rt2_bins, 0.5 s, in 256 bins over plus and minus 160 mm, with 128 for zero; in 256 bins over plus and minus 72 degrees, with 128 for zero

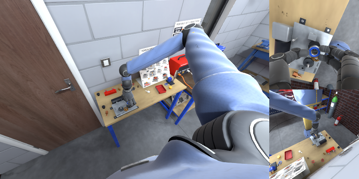R 634 -226 76, 0 0 -100, -96 -29 0, 26, tips 0 -26 158, 15 24 161, -15 23 160. Base. Camera 130 -42 815, 62 -30 -72, -44 -90 0

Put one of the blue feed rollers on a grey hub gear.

0 128 127 115 128 128 128 236 128 128 128 128 128 128 128 128 128 128 128 128
